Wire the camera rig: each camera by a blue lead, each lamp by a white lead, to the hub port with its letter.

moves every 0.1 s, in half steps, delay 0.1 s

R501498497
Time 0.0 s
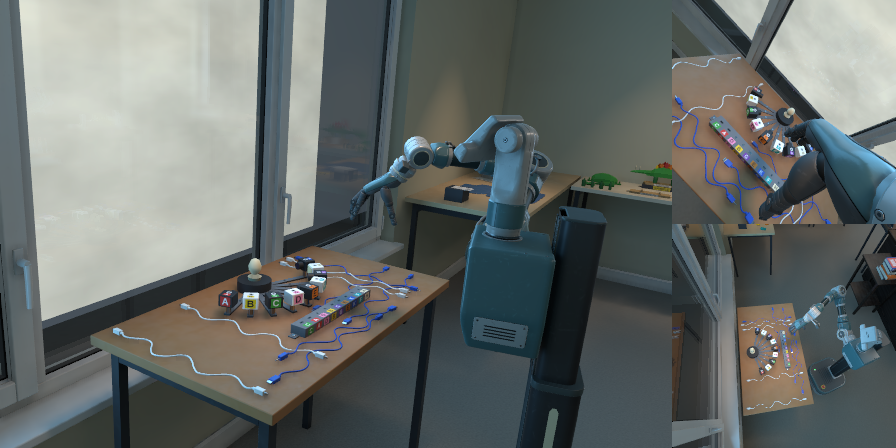C515 R535602649500600500404500529096t515488623i521606624m504606625r487607622l472604602e640562652

Rm500498500
Ri498500500m500481499r500489501l500498501
Ri496500500m500456485r500458494l502476507
R499500496i495500500m502445462r502437467l506446496
Rm502459456r503449447l507439468
Ri498500500m502482469r502477457l505461455
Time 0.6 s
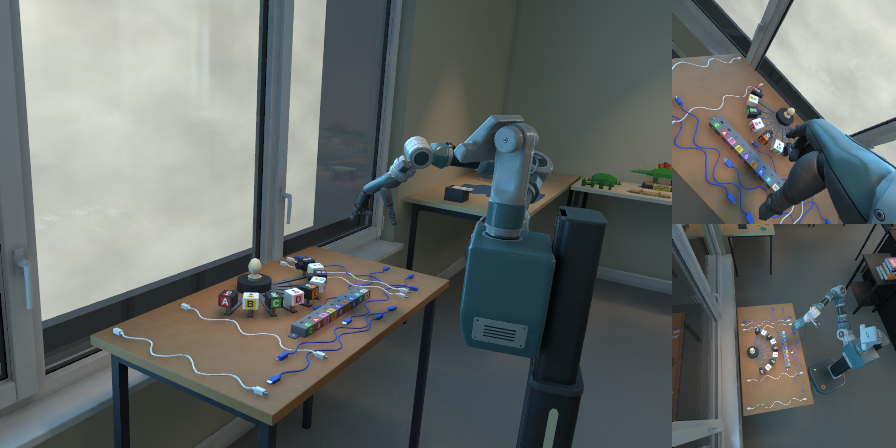C515 R535602649500600499404500529076t515488623i517605624m505553599r488550603l476563606e640562652

Rl501489465
Rm500499494r500500496l500500486
Rm500500495r500500498
Rr500500498l501500498 B499499501
Rr500500498 B498495503
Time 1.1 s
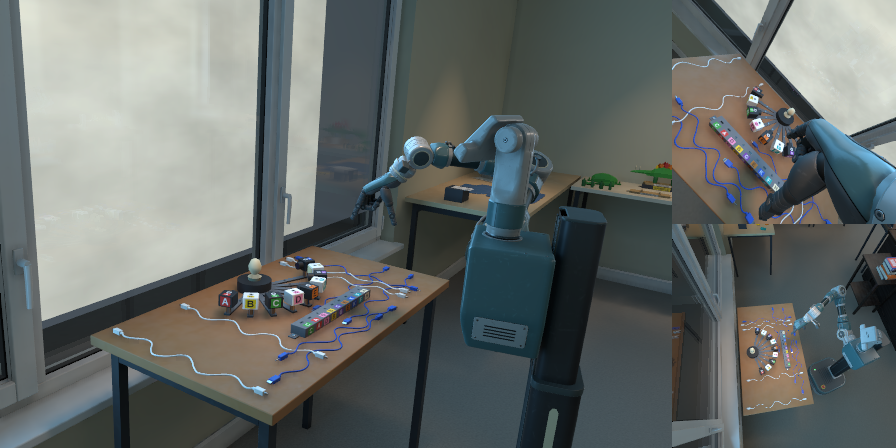C515 R535602649500600499404500529072t515488623i515605624m506543575r490540570l478538563e640562652

Rr500500498l501500498 B496490506
Rr500500498l500500498 B494485509
B492481512
Rl500501499 B490476515
Rr500501499 B488472518
